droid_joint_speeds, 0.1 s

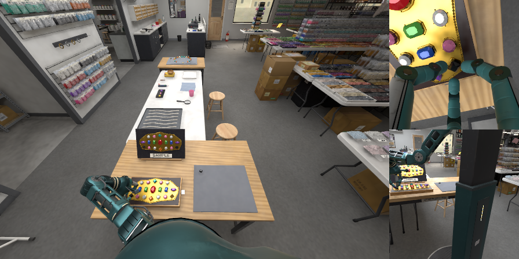R joints -39 31 66 -40 -107 -81, 471 231 63, 0 0 -100, -37 93 0, 25, tips 0 -20 152, 18 11 152, -18 10 152. Torso joints 791. Base. Head -19 45. Camera 107 -27 833, 67 -24 -71, -33 -94 0

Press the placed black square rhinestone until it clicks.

[0.00, 0.01, -0.04, 0.01, 0.02, 0.02, 0.89, 0.000, 0.009, 0.000, -0.008, -0.009, 0.000, 0.007, -0.009, 0.000, 0.000, 0.000, 0.000, 0.00, 0.00, 0.00]
